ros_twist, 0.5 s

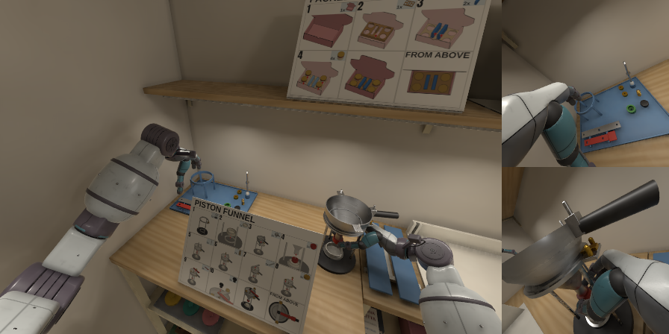R 648 -268 93, -4 88 -47, 100 4 0, 26, tips 22 35 153, 30 84 155, 6 80 154. L 780 331 228, 0 7 -100, -100 3 1, 119, tips 22 30 142, 30 -146 143, 5 -146 144. Base. Camera 139 10 695, 85 9 -52, 10 -99 0

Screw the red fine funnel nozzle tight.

right_twist: {linear: {x: 0.000, y: 0.000, z: 0.000}, angular: {x: 0.00, y: 0.00, z: 0.00}}
right_gripper: {position: 0.036}
right_thumb: {thumb_x: 0.000, thumb_y: -0.035, thumb_z: 0.006}
right_index: {index_x: 0.001, index_y: 0.030, index_z: 0.005}
right_middle: {middle_x: 0.000, middle_y: 0.021, middle_z: 0.003}
left_twist: {linear: {x: 0.000, y: 0.000, z: 0.000}, angular: {x: 0.00, y: 0.00, z: 0.00}}
left_gripper: {position: 0.119}
left_thumb: {thumb_x: 0.000, thumb_y: 0.000, thumb_z: 0.000}
left_index: {index_x: 0.000, index_y: 0.000, index_z: 0.000}
left_middle: {middle_x: 0.000, middle_y: 0.000, middle_z: 0.000}
cmd_vel: {linear: {x: 0.000, y: 0.000}, angular: {z: 0.000}}
